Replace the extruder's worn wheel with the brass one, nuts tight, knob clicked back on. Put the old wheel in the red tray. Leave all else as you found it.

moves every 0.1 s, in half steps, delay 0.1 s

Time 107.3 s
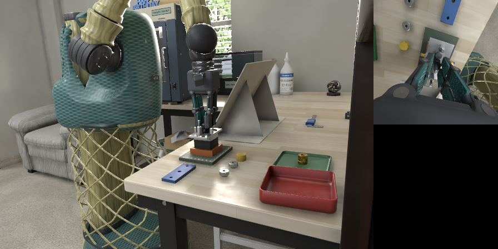C514 R512545453500600500415500552021e487384509

R500468500
R500440500
R504420495
R521420467
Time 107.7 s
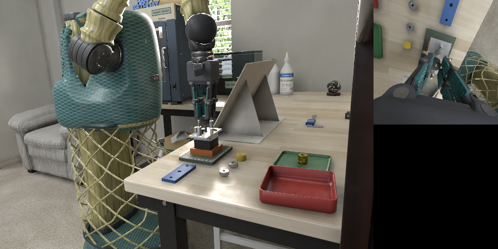C514 R512533453500600501415499552021e482379518

R545438430
R560466406500502500500
R566488393
R566498393498502499500
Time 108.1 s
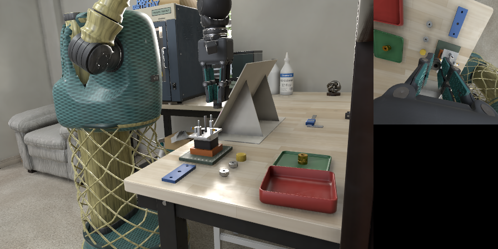C514 R524525434500600501415499553021e486383512

R566500391
R568500392
R568500392498502499500
R566502393e549562438
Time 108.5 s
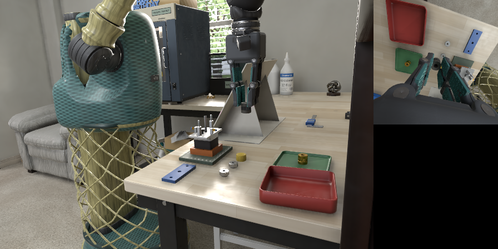C514 R538524410499600501416499554021e496394496

R568506394499502497500e553570439
R562530404e553580439
R552560416498502499500e558592445
R536590440e549588451
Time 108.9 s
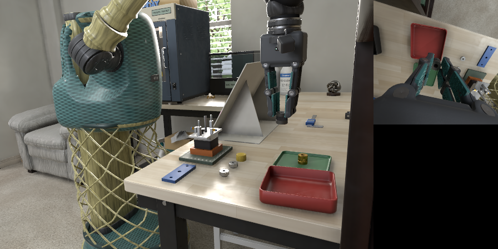C514 R551531389499600501416499555021e508411483

R523602467
R511588487
R503562497499502497500
R499532502
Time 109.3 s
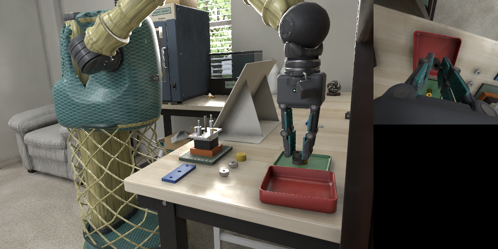C514 R554549384500600500417500556021e514424476

R499510502
hold
hold
hold
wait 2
